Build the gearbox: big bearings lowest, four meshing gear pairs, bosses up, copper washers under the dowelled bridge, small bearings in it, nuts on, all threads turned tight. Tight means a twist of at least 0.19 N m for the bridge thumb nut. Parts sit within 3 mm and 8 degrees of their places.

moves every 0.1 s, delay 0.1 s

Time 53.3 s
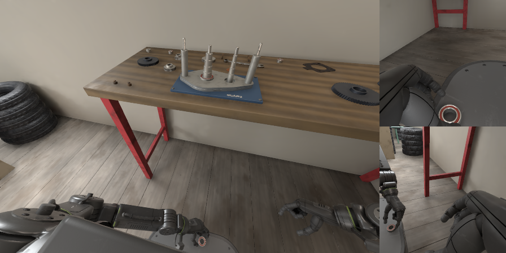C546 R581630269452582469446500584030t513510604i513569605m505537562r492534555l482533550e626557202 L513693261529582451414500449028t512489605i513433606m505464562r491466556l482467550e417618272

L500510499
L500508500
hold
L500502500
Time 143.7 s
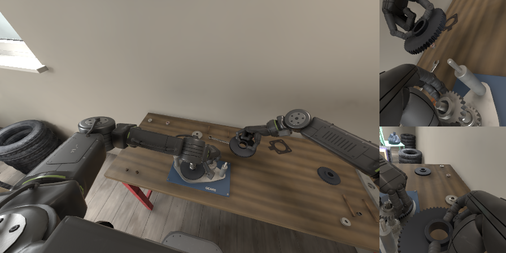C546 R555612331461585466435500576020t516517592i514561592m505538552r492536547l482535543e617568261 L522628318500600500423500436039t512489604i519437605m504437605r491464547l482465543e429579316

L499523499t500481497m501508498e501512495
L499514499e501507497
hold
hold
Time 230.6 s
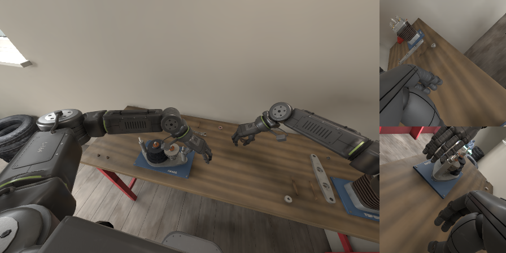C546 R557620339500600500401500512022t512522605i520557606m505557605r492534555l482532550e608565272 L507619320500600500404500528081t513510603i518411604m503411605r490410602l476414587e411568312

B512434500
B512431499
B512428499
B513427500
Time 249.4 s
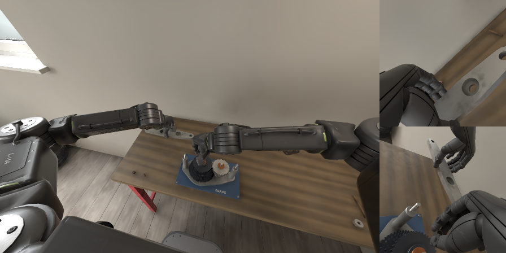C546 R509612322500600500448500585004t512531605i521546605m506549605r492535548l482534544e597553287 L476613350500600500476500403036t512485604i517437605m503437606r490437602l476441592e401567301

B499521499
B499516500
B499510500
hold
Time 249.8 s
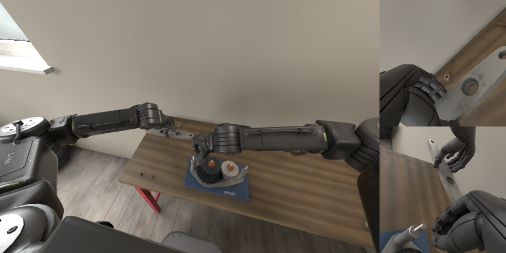C546 R509612322500600500448500585004t512531605i521546605m506549605r492535548l482534544e596553286 L476613350500600500476500403036t512485604i517437605m503437606r490437602l476441592e400567301

hold
hold
hold
hold
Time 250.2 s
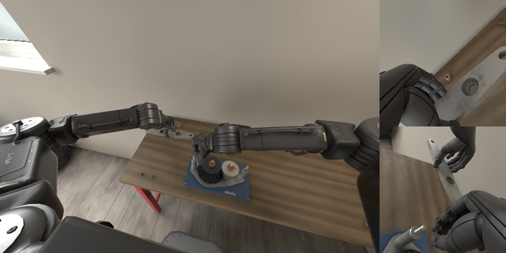C546 R509612322500600500448500585004t512531605i521546605m506549605r492535548l482534544e594553287 L476613350500600500476500403036t512485604i517437605m503437606r490437602l476441592e398567302

R498498499t502509497i499497499
R494494498
R489491498500499500500
R489498498
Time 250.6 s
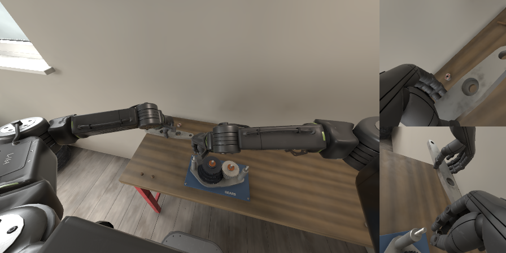C546 R508611322500600500448500585004t513531605i521546606m506550605r492535548l482534544e594553287 L476613350500600500476500403036t512485604i517437605m503437606r490437602l476441592e399567302

R491508499
R496512499
hold
hold
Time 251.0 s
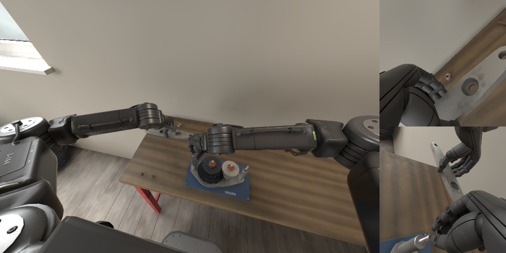C546 R505613322501600500447500585004t513531605i521547606m506550605r492535548l482534544e591554289 L476613350500600500476500403036t512485604i517437605m503437606r490437602l476441592e399567301

R501500498
Lt501488498m500504499r499501500
Rt501507497i499495498
R501500498
R501502497
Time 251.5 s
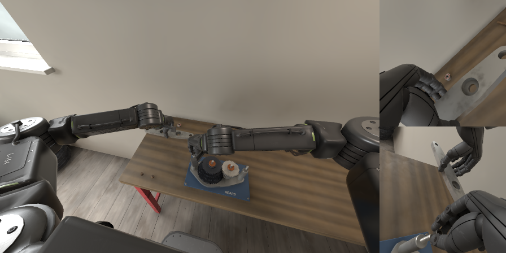C546 R505613322500600500447500585004t513531604i521546606m506550605r492535548l482534544e591555289 L476613350500600500476500403036t512485604i517437605m503437606r490437602l476441592e399567302

R500503497
R500503497
R500503498
R501503498
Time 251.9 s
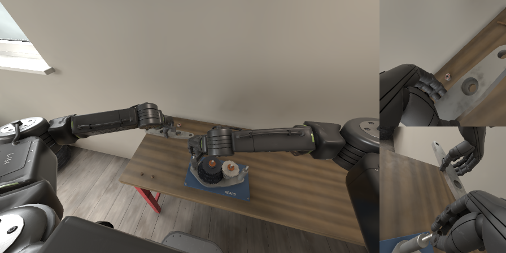C546 R505614322500600500447500585004t513531604i521546605m506549605r492535548l482534544e591556289 L476613350500600500476500403036t513485604i517437605m503437606r489437602l476441592e399567302

R501504499
R501504499
R501504499
hold
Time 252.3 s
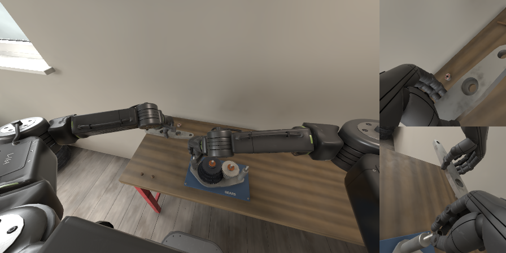C546 R505616322500600500447500585004t513531604i521546605m506549605r492535548l482534544e591557289 L476613350500600500476500403036t513485604i517437605m503437606r489437602l476441592e399567302

hold
Rt500507498i499497499
hold
hold
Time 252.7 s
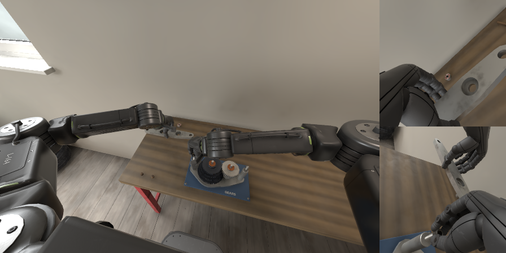C546 R505616322500600500447500585004t513531604i521546605m506549605r492535548l482534544e591557289 L476613350500600500476500403036t513485604i517437605m503437606r489437602l476441592e399567302

R501503498
R501508498
R501511498
R500512499
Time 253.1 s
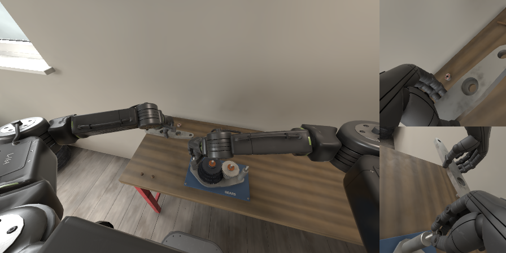C546 R505617322500600500447500585004t513531604i521546605m506549605r492535548l482534544e591558289 L476613350500600500476500403036t513485604i517437605m503437606r489437602l476441592e399567302

R500512499
R500511499t500505499m499497499
R501507499t500502500i500499500m500499500
Rt500499500i500501500m500501500
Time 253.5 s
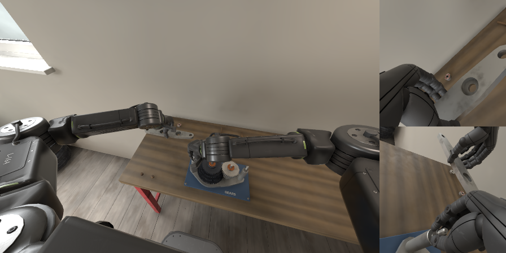C546 R505622322500600500447500585004t513531604i521546605m505549605r492535548l482534544e590561289 L476613350500600500476500403036t513485604i517437605m503437606r489437602l476441592e399567302

R501499498i500502500m501501500
R501498498500499500500t500498500i500502500m500502500
Rt500498500i500503500m500503500
R501496499t500494500i500507500m500506500r500500501l500500501e501496500
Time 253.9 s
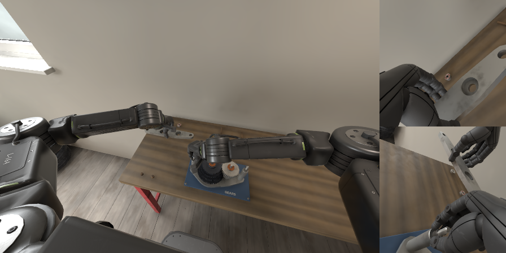C546 R505622321500600500447500585008t512529605i521548606m506551605r492535548l482534544e590561289 L476613350500600500476500403036t513485604i517437605m503437606r489437602l476441592e399567302

R501489499t500494500i499509500m500506500r500499504e500489501
R502480499500501500500t500499500i499503500m500499500l500499505
R510468503500503500500t500495500i499505500m500503500r500500503
R522462507500506500500t500494500i500505500m500504500r500500503l500500503 L503498497
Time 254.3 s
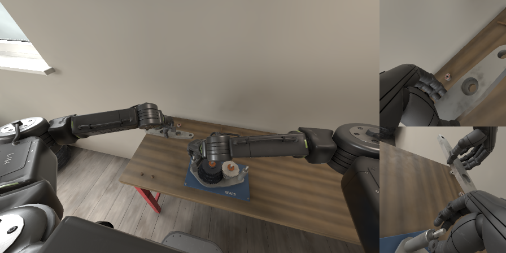C546 R505620322500600500446500584019t512524605i520556606m506556605r492534551l482534546e590559289 L476613350500600500476500403036t513485604i517437605m503437606r489437602l476441592e399567301

R539469514500509501500r500500502l500500501 L511494492
R553484519500512501500i500503500l500500501 L523490485e514493514
R562499523500514500500r500499502l501499501 L538484476t499488498i501506499m500505498e525484524
R565508524500516500500 L549481469e537472532
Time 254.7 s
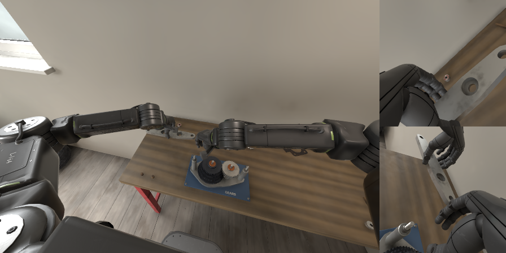C546 R516610326500600500454500589029t512518605i520560606m506560605r492534554l482533549e599552284 L479612348500600500476500403036t513485604i517437605m503437606r489437602l476441592e401567303

R564513525500516500500 L556479464e550456537
R563516524501517500500 L558480462e560444535
R563518524501517499500e519507480 L558482461e568438530
R562520524501518499500e515506483 L558484461500499500500e574441522
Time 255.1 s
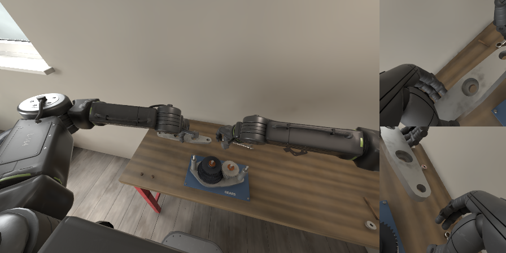C546 R536613335499600500472500596030t512518605i520561606m506560605r492533556l482533550e608554275 L496606337500600500476500403036t512485604i518437605m503437605r489437602l476441592e415554315

R561520524500518499500 L559487461e581444513
R561523523500518500500 L559494461e583453505
R561523523500517500500 L557505462e585461496
R560524523501517500500 L551517465e581471490
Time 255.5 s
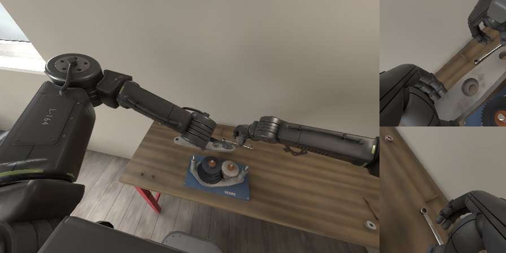C546 R557620343499600500492500600030t512518605i520561606m506560605r492533556l482533550e613556270 L516602325500600500477500403036t512485604i518437605m503437605r489437602l476441592e441535321

R560524523501516499500 L536527475500500500500e565484489
R559524524501516499500 L519530486t501488498e541499494
R558525524500515499500 L506522494e520506498
R555524524500514499500 L500512498
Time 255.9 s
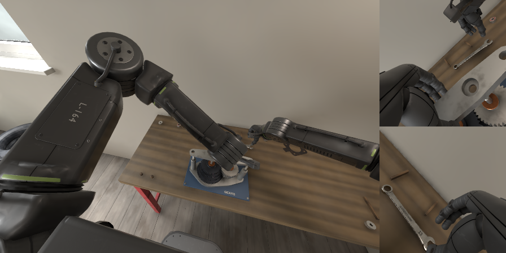C546 R578629352499600500511500599030t512518605i520561606m506560605r492533556l482533550e613560268 L530610316499600500478500403036t512485604i518437605m503437605r489437602l476441592e464528318

R547521520500511499500
R537516515501508499500
R522509508501505500500
hold
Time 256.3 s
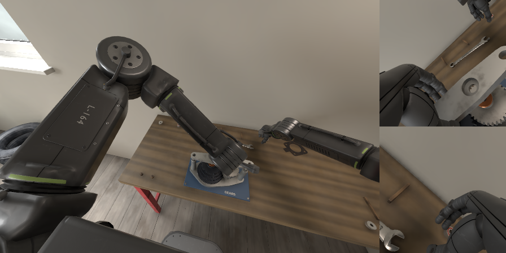C546 R595636359499600499525501597030t512518605i520561606m506560605r492533556l482533550e612564269 L531613316500600500478500403036t512485604i518437605m503437605r489437602l476441592e466530318

R501500501
hold
hold
R499499499
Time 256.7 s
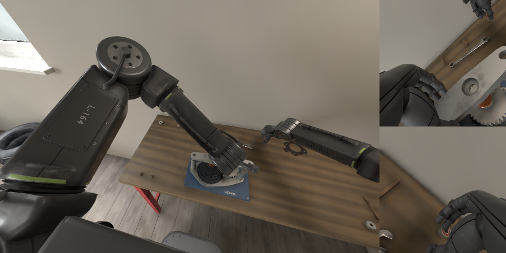C546 R598637360499600500527500596030t512518605i520561606m506560605r492533556l482533550e611565270 L531613316500600500478500403036t512485604i518437605m503437605r489437602l476441592e466530318

hold
hold
R498499499 L498498499
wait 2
R498498499
hold
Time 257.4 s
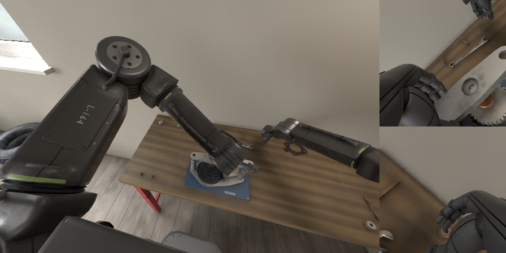C546 R598638360499600500527500596030t512518605i520561606m506560605r492533556l482533550e611565270 L530613316500600500478500403036t512485604i518437605m503437605r489437602l476441592e466529318

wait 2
L499500501501500503500e505496498
L499502502501501505500e511493495
L500505502501501505500e514492494
L500507500e512495495
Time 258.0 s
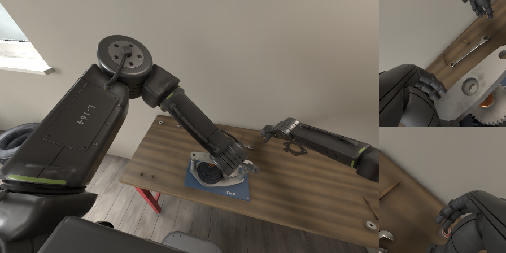C546 R598637360499600500527500596030t512518605i520561606m506560605r492533556l482533550e611565270 L530614316497600501477500403036t512485604i518437605m503437605r489437602l476441592e467529317

L499509499e509500497
L498509499
hold
hold
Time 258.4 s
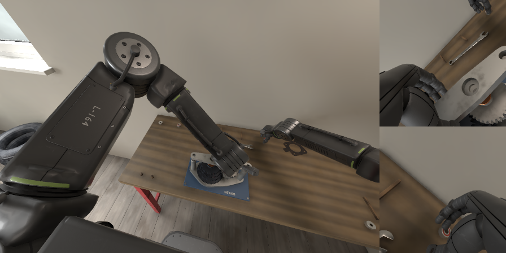C546 R598638360499600500527500596030t512518605i520561606m506560605r492533556l482533550e611565270 L530617316495600501477500403036t512485604i518437605m503437605r489437602l476441592e471528316

hold
L499499499
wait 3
L499500499
L499503499500500501500
L499507499
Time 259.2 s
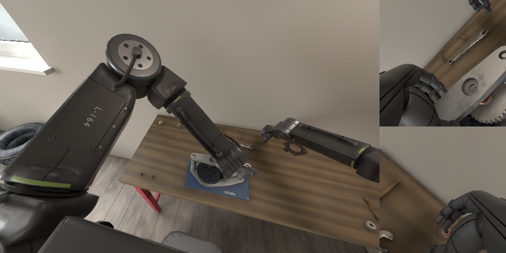C546 R598637360499600500527500596030t512518605i520561606m506560605r492533556l482533550e611565270 L530618316495600501477500403036t512485604i518437605m503437605r489437602l476441592e471528316

L499509499
L499508499t501488498i499506499m501504499
L498505499
hold
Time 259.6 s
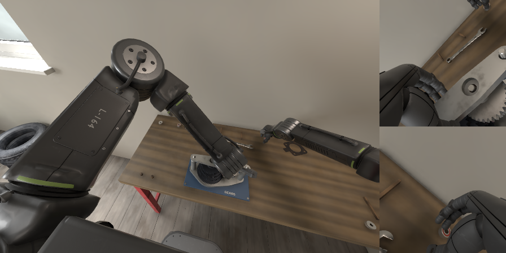C546 R598637360499600500527500596030t512518605i520561606m506560605r492533556l482533550e611565270 L530620316494600501477499403036t512485604i518437605m503437605r489437602l476441592e472530316

L499500499
hold
hold
hold
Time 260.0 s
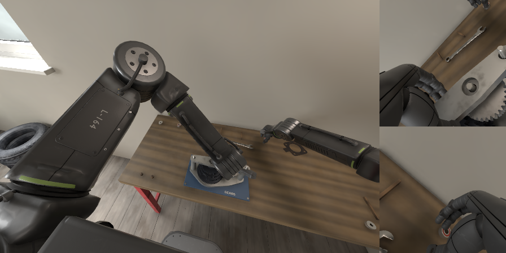C546 R598637360499600500527500596030t512518605i520561606m506560605r492533556l482533550e611565270 L530621316494600501477499403036t513485604i517437605m504437605r489437602l476441592e472531317

hold
Lt500494499i500503500m500502500
Lt501500500i500501500m500501500r500501500
Lt500501500i500499500m500499500r500499500l500499500
